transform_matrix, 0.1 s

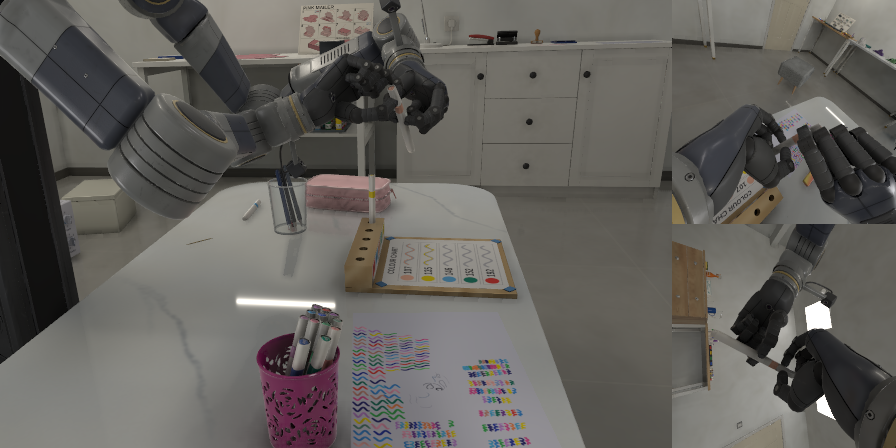R 510 62 309, 95 -30 -3, 25 73 64, 1, tips 18 34 107, 20 55 108, 7 45 62, -10 43 56, -22 42 51. L 510 84 262, -40 -72 -56, -91 41 11, 1, tips 18 -34 107, 19 -55 108, 7 -45 63, -11 -43 56, -22 -42 51. Base. Camera 548 -768 404, -15 93 -33, 99 15 -3
right matrix: 0.169 0.248 0.954 0.510 0.620 0.726 -0.298 0.062 -0.766 0.642 -0.031 0.309; gripper: 0.001; thumb: 0.018 0.034 0.107; index: 0.020 0.055 0.108; middle: 0.007 0.045 0.062; ring: -0.010 0.043 0.056; little: -0.022 0.042 0.051
left matrix: -0.152 -0.906 -0.396 0.510 -0.554 0.409 -0.725 0.084 0.818 0.109 -0.564 0.262; gripper: 0.001; thumb: 0.018 -0.034 0.107; index: 0.019 -0.055 0.108; middle: 0.007 -0.045 0.063; ring: -0.011 -0.043 0.056; little: -0.022 -0.042 0.051
base: 0.000 0.000 0.000

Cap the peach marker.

right matrix: 0.168 0.248 0.954 0.510 0.620 0.726 -0.298 0.062 -0.766 0.642 -0.031 0.308; gripper: 0.000; thumb: 0.020 0.050 0.098; index: 0.022 0.040 0.097; middle: 0.007 0.045 0.064; ring: -0.010 0.042 0.057; little: -0.021 0.041 0.052
left matrix: -0.152 -0.906 -0.396 0.510 -0.555 0.409 -0.724 0.084 0.818 0.109 -0.564 0.262; gripper: 0.000; thumb: 0.019 -0.051 0.097; index: 0.022 -0.040 0.098; middle: 0.007 -0.045 0.065; ring: -0.011 -0.042 0.057; little: -0.021 -0.041 0.052
